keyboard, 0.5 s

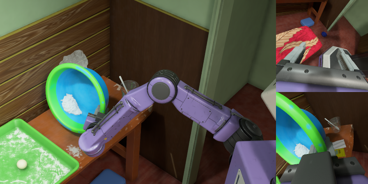R -92 1070 1181, 10 15 98, 95 28 -14, 22. L 11 1109 585, 15 58 80, 96 -27 1, 94. Camera 1713, 3 63 77, 100 -4 0

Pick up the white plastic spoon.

R> f13 w1 k17 q1 j7 x22
